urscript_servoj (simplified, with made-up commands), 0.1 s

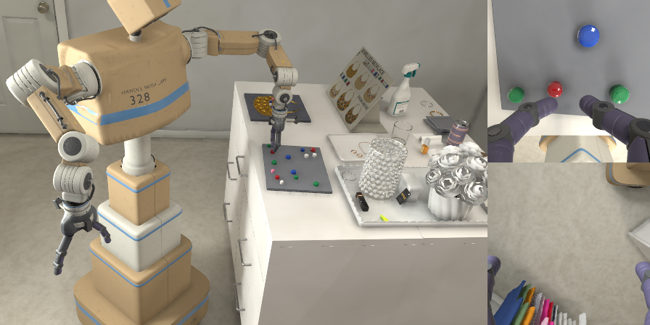R joints -47 138 11 79 -49 38 30, 405 -525 176, 0 0 -100, 0 100 0, 126, tips 0 -74 146, 0 74 147. L joints 92 60 -107 100 -74 -2 -93, 353 416 57, -1 0 -100, 73 -68 -1, 20, tips 0 18 146, 0 -18 146. Torso joints 621. Base. Camera 1188 -994 1071, -47 68 -56, 78 62 9
right: servoj([-0.8137, 2.4057, 0.1955, 1.3849, -0.8471, 0.6615, 0.5174])
right: rq_move(0)
right: set_thumb([0.000, -0.074, 0.146])
right: set_index([0.000, 0.074, 0.147])
left: servoj([1.5982, 1.0507, -1.8715, 1.7524, -1.2958, -0.0369, -1.6256])
left: rq_move(214)
left: set_thumb([0.000, 0.018, 0.146])
left: set_index([0.000, -0.018, 0.146])
set_torso([0.621])
set_base([0.000, 0.000, 0.0000])

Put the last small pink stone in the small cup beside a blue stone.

right: servoj([-0.8132, 2.4045, 0.1952, 1.3858, -0.8469, 0.6615, 0.5167])
left: servoj([1.6301, 0.8690, -1.9281, 1.6753, -1.2507, 0.0017, -1.6468])
left: set_index([0.000, -0.018, 0.147])
set_base([0.000, 0.000, 0.0001])
